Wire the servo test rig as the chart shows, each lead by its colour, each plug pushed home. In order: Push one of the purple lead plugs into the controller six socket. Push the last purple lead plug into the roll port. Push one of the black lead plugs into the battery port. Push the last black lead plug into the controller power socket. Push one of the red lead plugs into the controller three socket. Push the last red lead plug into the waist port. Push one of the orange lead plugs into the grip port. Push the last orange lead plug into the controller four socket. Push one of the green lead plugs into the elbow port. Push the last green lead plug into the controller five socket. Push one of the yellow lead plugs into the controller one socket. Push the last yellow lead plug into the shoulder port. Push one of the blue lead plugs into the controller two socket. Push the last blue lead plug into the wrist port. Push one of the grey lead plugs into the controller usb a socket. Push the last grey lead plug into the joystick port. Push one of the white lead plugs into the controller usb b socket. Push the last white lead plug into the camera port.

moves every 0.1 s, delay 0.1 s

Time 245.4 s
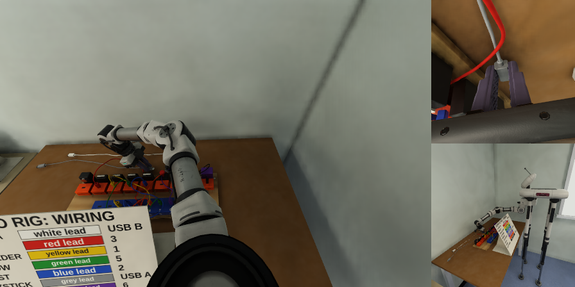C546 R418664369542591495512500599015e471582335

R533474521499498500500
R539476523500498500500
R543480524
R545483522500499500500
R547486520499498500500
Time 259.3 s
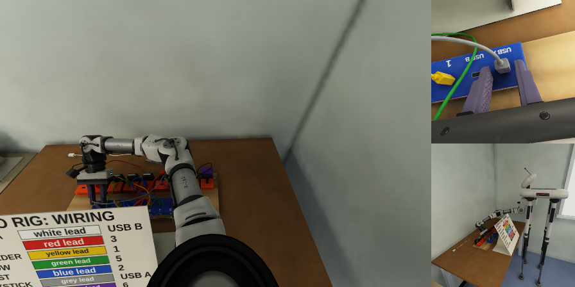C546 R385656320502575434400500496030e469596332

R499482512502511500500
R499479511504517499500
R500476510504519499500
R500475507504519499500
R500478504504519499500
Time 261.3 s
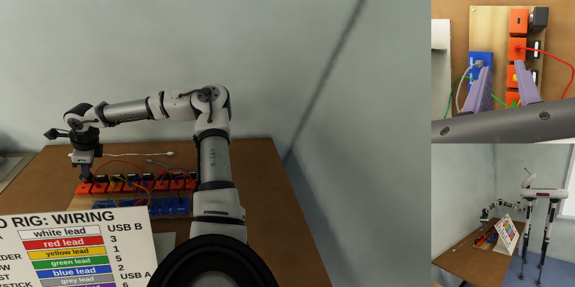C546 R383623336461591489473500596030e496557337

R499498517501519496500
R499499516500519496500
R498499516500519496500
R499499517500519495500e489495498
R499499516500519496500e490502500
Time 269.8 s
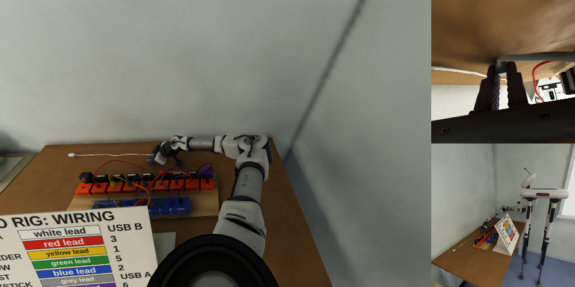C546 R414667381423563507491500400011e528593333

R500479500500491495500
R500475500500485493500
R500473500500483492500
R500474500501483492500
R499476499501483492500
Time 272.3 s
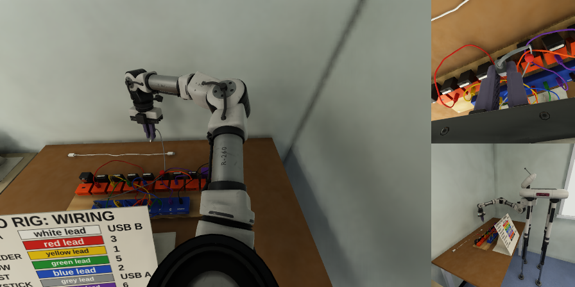C546 R432621376497599484599501486011e506552336

R517500489508483499500
R515499487508483500500
R514500485508483501500e527499494
R512500483508483501500e528507495
R509500482508483501500e525503494
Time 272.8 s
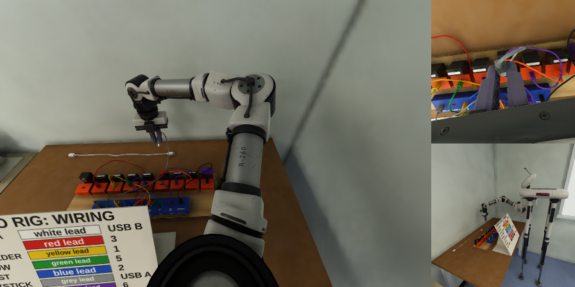C546 R440621370500600499598500518011e519548332

R505500481507483502500
R503500480507483503500
R502500479507483503500
R500501479507483504500e520507494
R499502480507483504500e522517496
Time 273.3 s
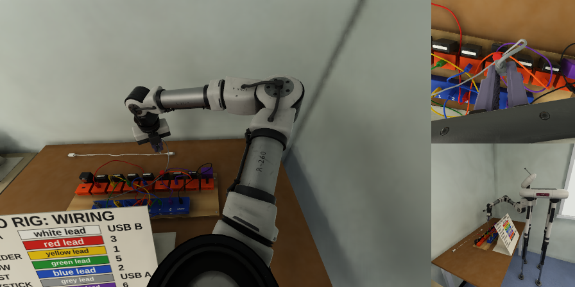C546 R442621359493599513588500548011e531547328

R499504481506483505500e521517496
R498506482506484505500e519511494
R498509482506484506500
R498512484506483506500
R499515487505483506500
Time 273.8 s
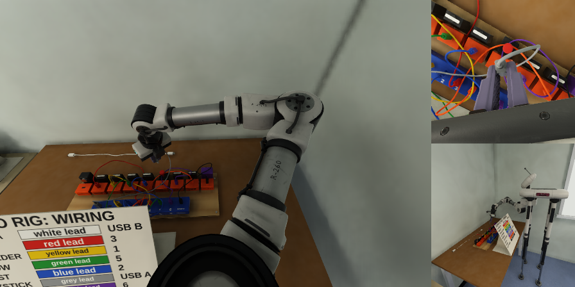C546 R442624349478596520568500573011e542554325

R499517489505483507500
R499519491504483507500
R500519494504483507500
R500520495504483507500
R500520497503483508500
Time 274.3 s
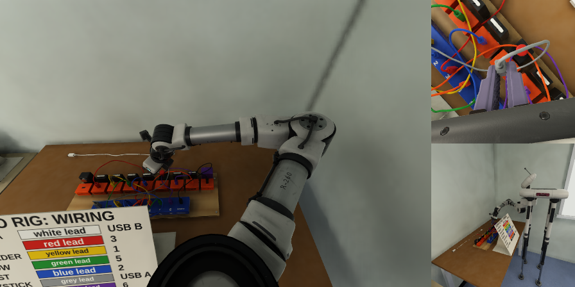C546 R441634344460590518542500591011e552565321

R500520498502483508500
R500520499502483508500
R500521499502483508500
R500521500501483508500
R501520500500484508500
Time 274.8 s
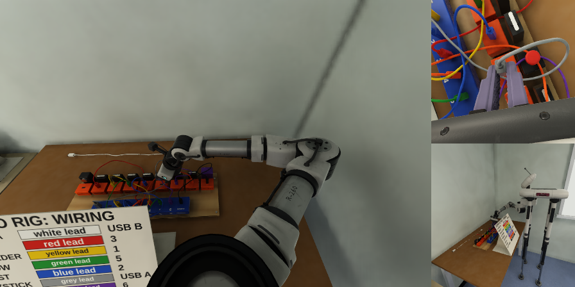C546 R441645343444582506511500599011e559579316

R501517500500488506500
R500513500501493503500
R500508500
hold
R500500500500500500500
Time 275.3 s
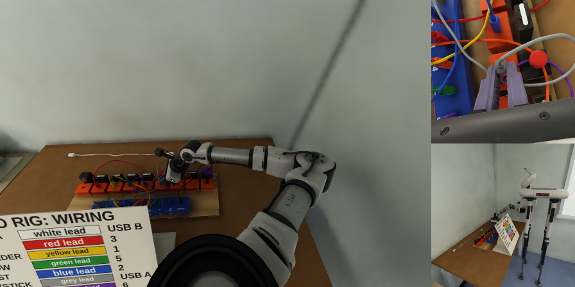C546 R441652343437578497496500600011e561589313

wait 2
R498499500
R496500500
R495501499
R494502498
R496503499
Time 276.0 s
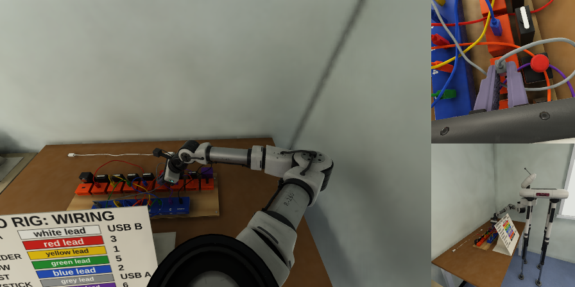C546 R439652342437578497495500600011e560589314

R499504500
R501504500
R504503501
R511501503
R517500505
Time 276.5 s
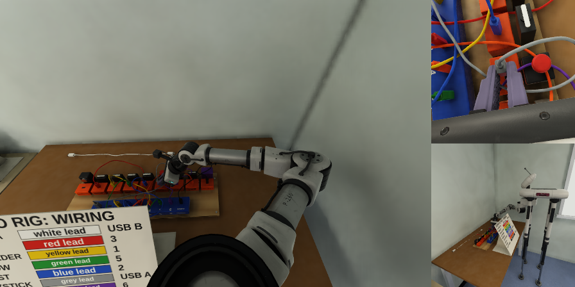C546 R440654343437578497496500600011e560590314

R521500507
R520500506
R512500504
hold
hold
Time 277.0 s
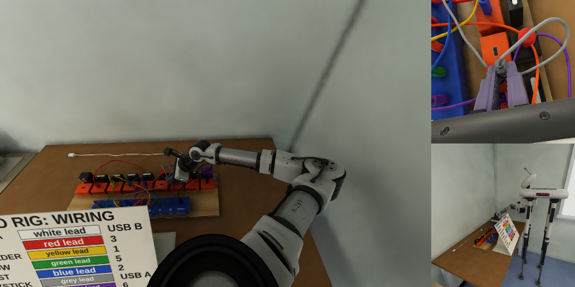C546 R448654345437578497496500600011e565590309

R500498500
R497494499
R493492498
R488495496
R484499495
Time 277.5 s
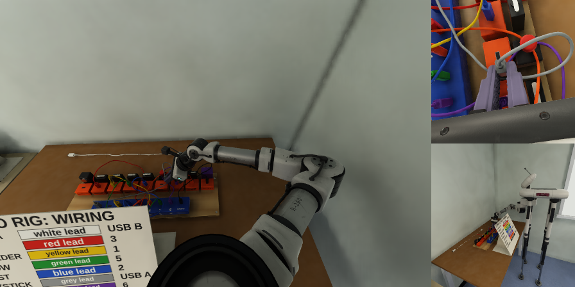C546 R446652345438578497496500600011e564589310

R484501495
R488502496
R494501498
R498500499
hold
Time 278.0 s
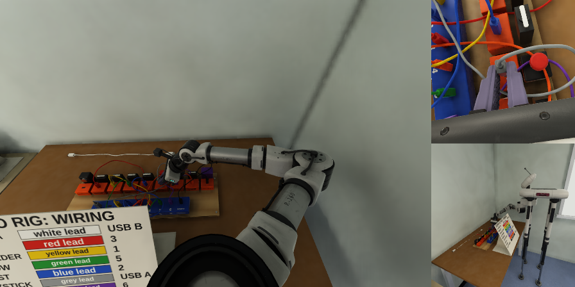C546 R440652343437578497496500600011e560589314

hold
R500501500
R500503500
R500505500
R501506500
R501506500
R500506501
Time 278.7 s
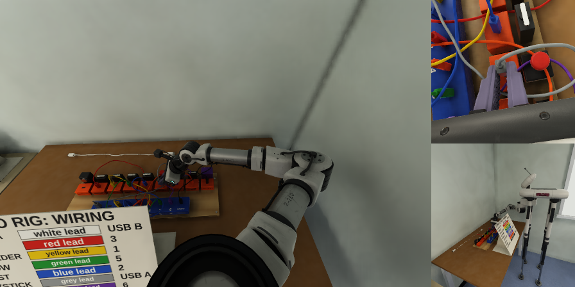C546 R440654343437578497495500600011e560589314

R500506500
R500507500
R500508500
R500509500
R500510500
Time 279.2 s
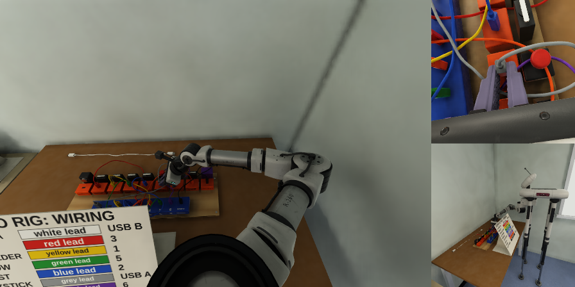C546 R440656343437577498496499600011e560591314

R500510500
R500512500
R500500500499500499500
hold
hold
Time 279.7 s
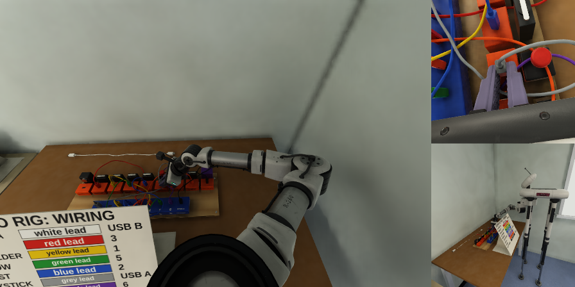C546 R440657343436577497496500600011e560592313

hold
hold
hold
hold
R500502500500500499500
R500505500
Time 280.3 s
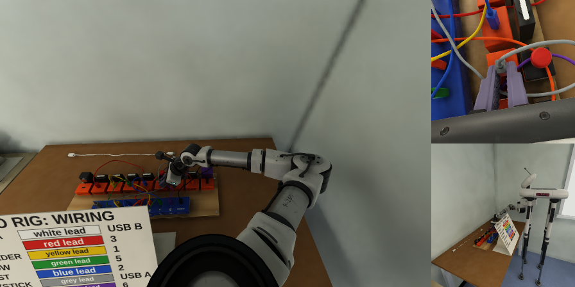C546 R440657343437577497496500600011e560591313

R500507500
R500510500
R500512500
R500501501500500500500
R500500500500500498500
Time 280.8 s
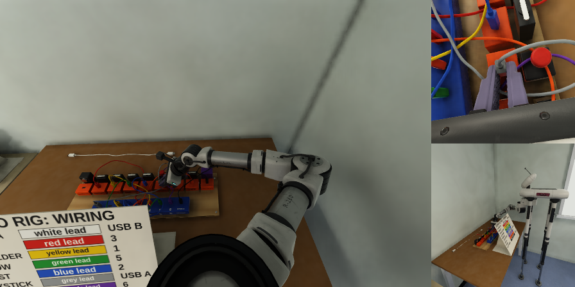C546 R440657343436576498496499600011e560592314

hold
R500500500500500500500
hold
hold
R500499500500500499524
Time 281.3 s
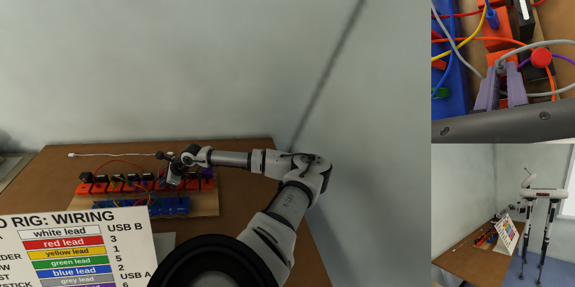C546 R440656343436577497496500600011e560591313

hold
hold
hold
hold
hold
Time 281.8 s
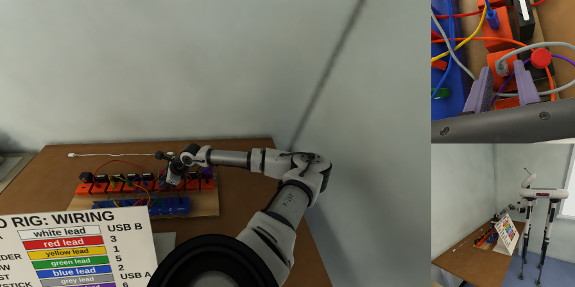C546 R440656343437578497496500600034e560591314

R500499500
R504495500500499499500
R509488500500498497500
R513478501500497492500
R515470501501495487500
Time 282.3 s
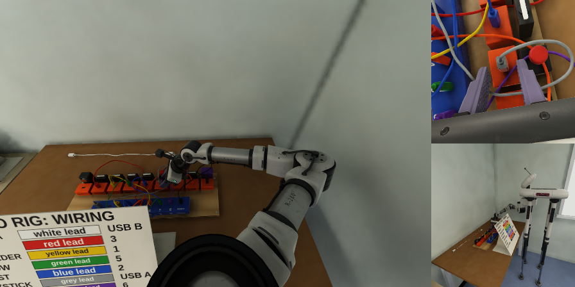C546 R443653343440580496494500600035e561588313

R510463505501494485500
R503461511501494485500
R497470524502494486500
R493482538502494486500
R491491546502494485500
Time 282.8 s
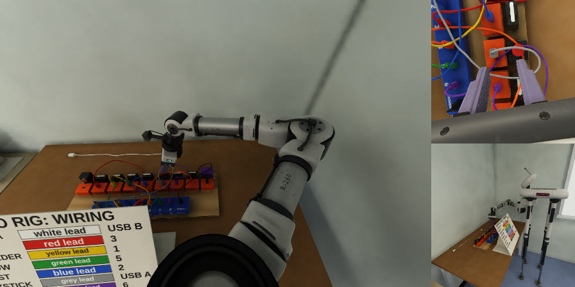C546 R446635351464593494483500599035e552567321

R490496547503494485500
R491501547504494486500
R492504547504494486500
R492508547505494486500
R492513546505494485500
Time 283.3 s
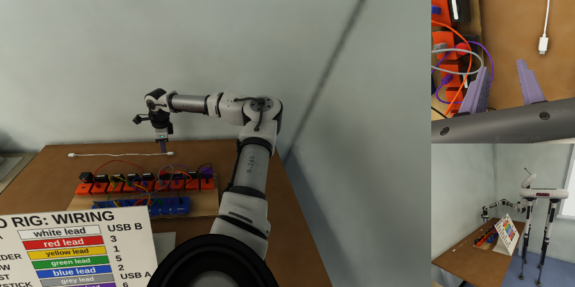C546 R441634376490599496472501596035e527561333

R493522541505495485500
R494531534506495486500
R496535522507494486500
R499534511506494486500
R501528503505495488500
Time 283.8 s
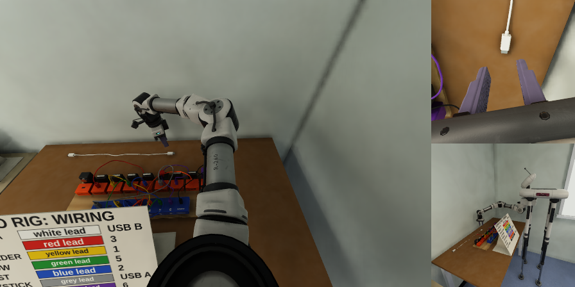C546 R437648393516598506462501593035e501567339

R501520501505496491500
R500510500
hold
R501501500
hold
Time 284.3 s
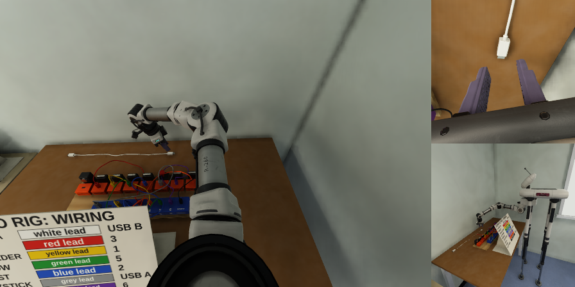C546 R437654394526596512458500591035e493570339

hold
hold
R501504501502500496500
R501510502504500492500
R501513502505500489500
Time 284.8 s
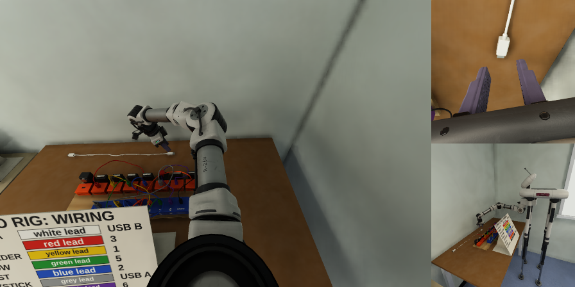C546 R438656394530594514458500591035e492570339

R501512502506500487500
R501511501506500485500
R501512501506499485500
R501512501507499486500
R500511500507500486500
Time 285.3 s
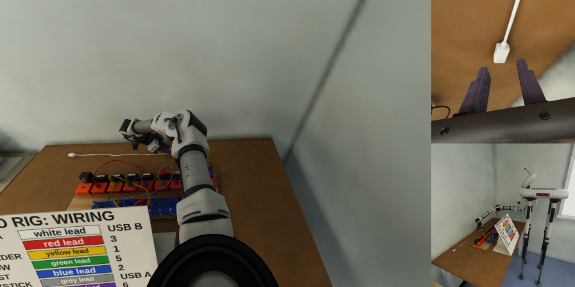C546 R438663395552582524458501591035e479576337

R500512500506500488500
R500511500504500491500
R500507500502500495500e492513496
hold
hold
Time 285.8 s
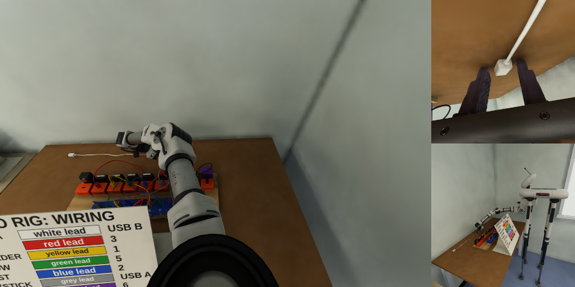C546 R438668395564571530458500591035e468584334

hold
R500500500500500500465
hold
hold
hold
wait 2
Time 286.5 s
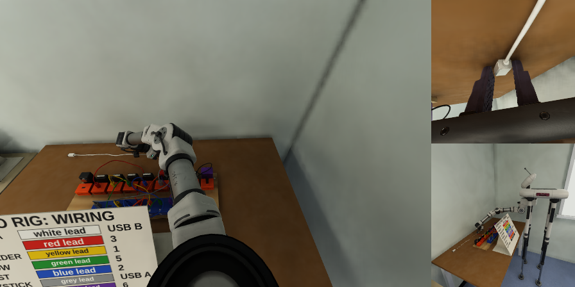C546 R438667395564571530458500591018e468584334

R500499500
R500492500500499500500
R500484500500497501500
R500473500499493502500
R501465500499490502500
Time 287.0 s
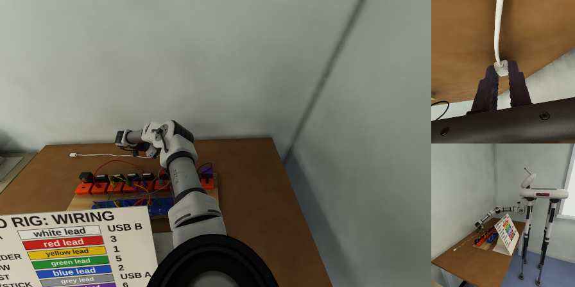C546 R438664395563571531456500590015e470581335

R505456500499489502500
R511452501498488502500
R520453502497488503500
R530458502497489503500
R540468503497489503500e559474497
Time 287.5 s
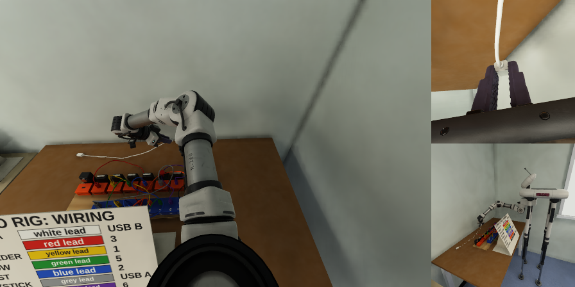C546 R443641395552574542438500578015e487559337

R547477504497489503500e565484494
R552486505497490503500e568494491
R553492505496490503500e565496486
R553496504495490503500e561496482
R553496504495489504500e561503478
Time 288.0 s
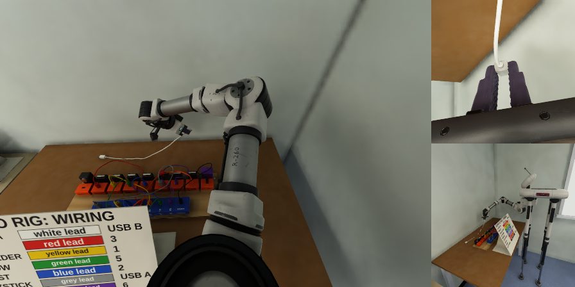C546 R468630397539580546423500564015e520550332

R554497504495490504500e559507475
R554498505494491504500
R553497505494491504500
R553497503494490504500
R553496498493491504500
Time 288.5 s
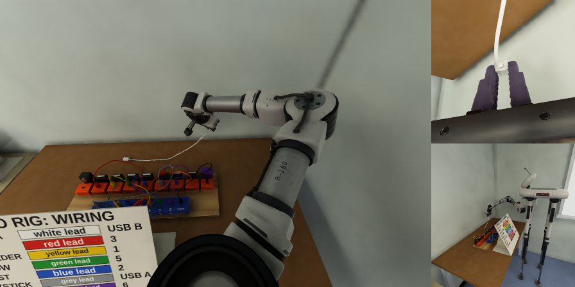C546 R497628400524587543413500549015e549551319

R547497492492492503500
R517498480492492503500
R485499469491492503500
R464500467491492503500
R456501470490492503500
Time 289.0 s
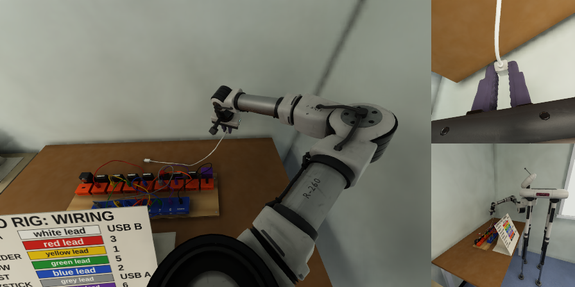C546 R511627392512594533406500534015e562550307

R454502471490493503500
R454501472490494503500
R453501472489494502500
R453501472489494502500
R454501472489494502500
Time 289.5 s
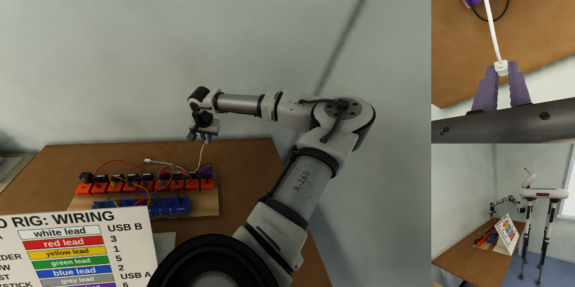C546 R487627376504599517402500522015e555550314

R454501472489494503500
R454501472489495502500
R454502472489496502500
R454501472489496502500
R454501472488496501500
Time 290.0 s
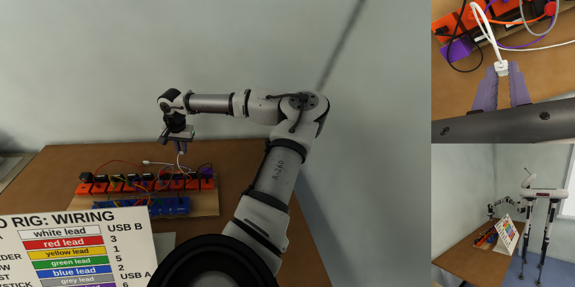C546 R462628361500600497401500512015e542553324

R454501473488496501500
R454501473488496501500
R454501472489496501500
R454501472489497501500
R455501472488497501500
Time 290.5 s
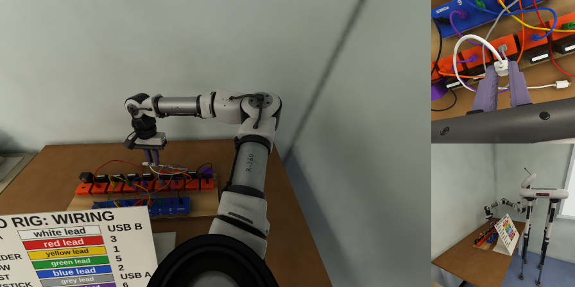C546 R437628346499597475400500504015e523559334

R455502472488497501500
R454503473488498501500
R454504473488498500500
R455508473488498500500
R457515473488498500500e456521500
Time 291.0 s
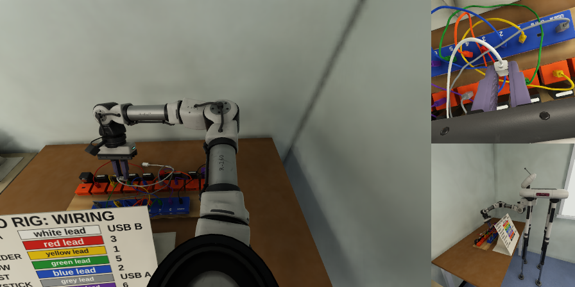C546 R412630331500589454400500499015e500569339

R464526477488499500500
R471534483488499501500
R483537490488499501500
R494534496489499500500
R499525499492499500500
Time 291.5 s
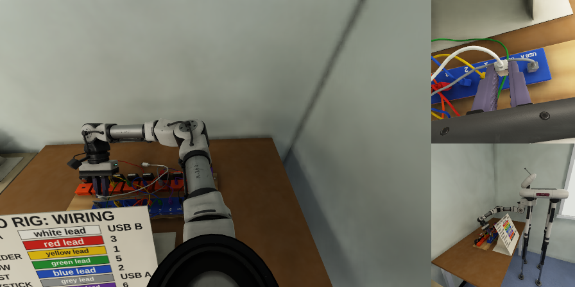C546 R395644320502576435400500496015e481585337

R500516500496500500500
R500508500499500500500
hold
hold
hold
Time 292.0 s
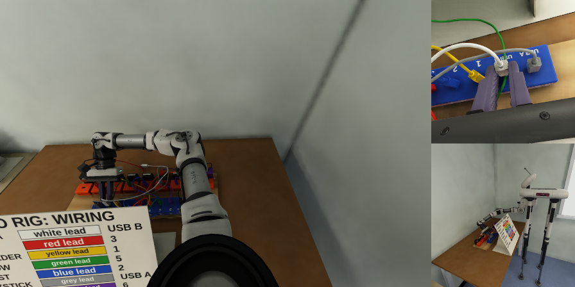C546 R395652319503571429400500495015e478592336

hold
hold
R499493500
R497487500
R495491500
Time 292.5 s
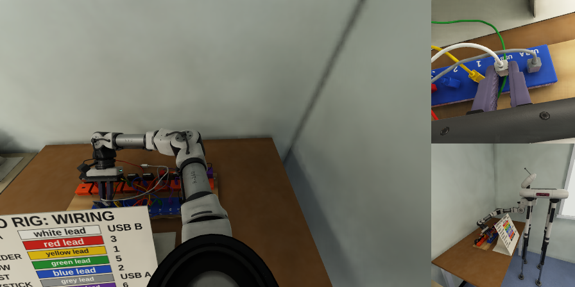C546 R395651319503571429400500495015e478591336

R494501499
R496509499
R499513499
R502511499
R504506498
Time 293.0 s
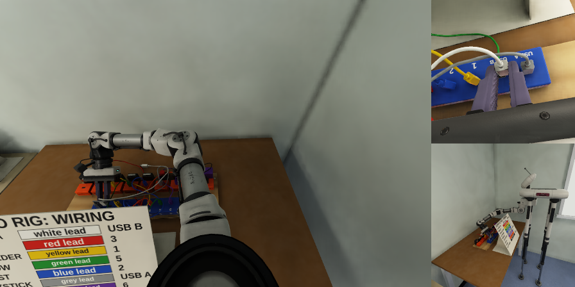C546 R393652319503571429400500495015e476592335

R508502495
R512501491
R511501489
R508501489
R504500493
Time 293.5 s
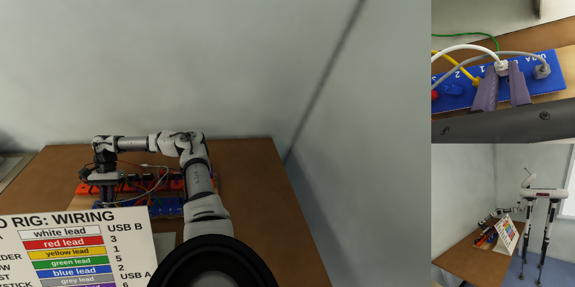C546 R397653316503571430400500495015e481593336

R501500499
R496500507
R492500513
R492500513
R495500509
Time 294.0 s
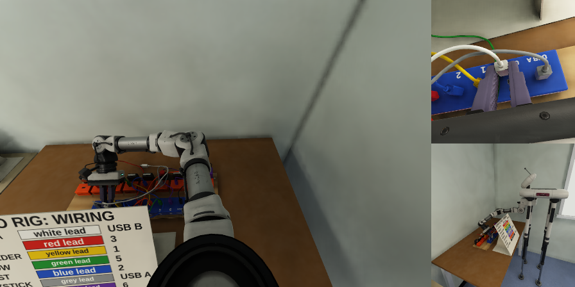C546 R396653317503571429400500495015e480593336

hold
R499500501
Re498496500
hold
hold
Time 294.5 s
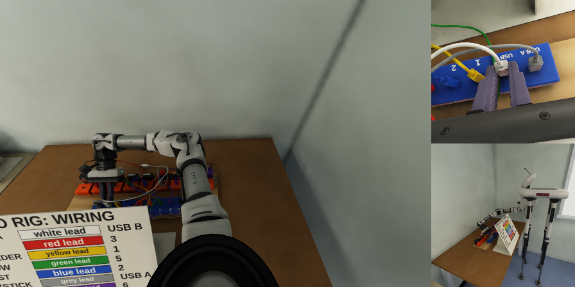C546 R395653319503571429400500495015e478592336

hold
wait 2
R500502501
R500505501
R500507500
R500508500
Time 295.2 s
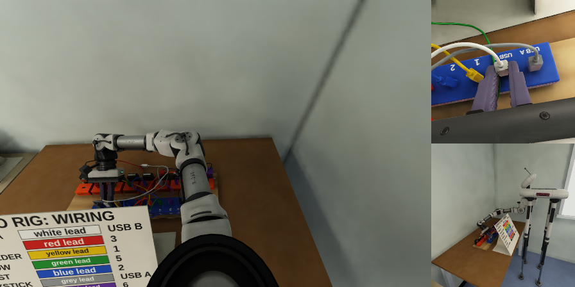C546 R395654320503570429400499495015e477592336

R500509500
R500510500
R500510500
R500511500
R500500500500500500500
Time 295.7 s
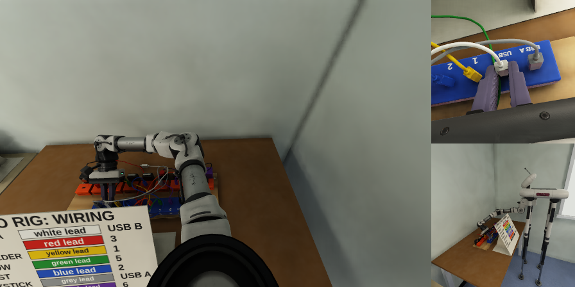C546 R394656320503570429400499495015e476594336

R500499500501500500500
hold
hold
hold
hold
hold
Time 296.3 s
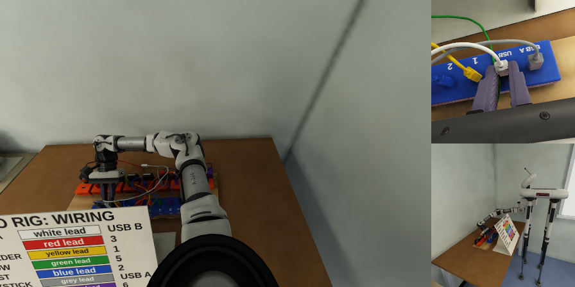C546 R395655319503571429400500495015e477593335

R501501500
R501503500
R500505500
R500508500
R500510500
R501513500
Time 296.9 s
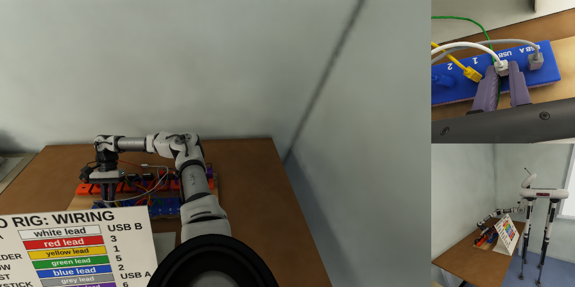C546 R395656320503570428400499495015e477594335

R500501501500500500500
R500500500501500499500
R500500500
hold
hold
